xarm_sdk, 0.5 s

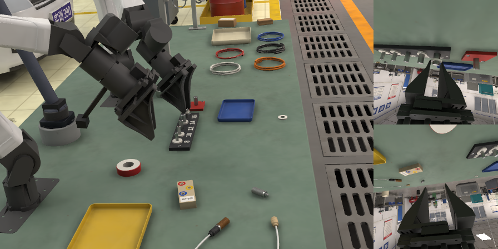R 309 -178 112, 67 14 -73, -21 98 0, 42. L 306 115 38, 66 -15 -74, 22 97 1, 23. Camera 644 -1098 563, -24 88 -42, 97 22 -9
right.set_servo_cartesian([308.9, -177.8, 112.4, -179.9, 43.0, -167.8])
right.set_gripper_position(473)
left.set_servo_cartesian([306.3, 115.0, 37.5, 179.6, 42.3, 166.8])
left.set_gripper_position(256)

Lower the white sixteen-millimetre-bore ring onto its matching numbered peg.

right.set_servo_cartesian([308.9, -177.8, 112.4, -179.8, 43.0, -167.8])
right.set_gripper_position(470)
left.set_servo_cartesian([306.3, 115.0, 25.7, 179.6, 42.2, 166.8])
left.set_gripper_position(143)
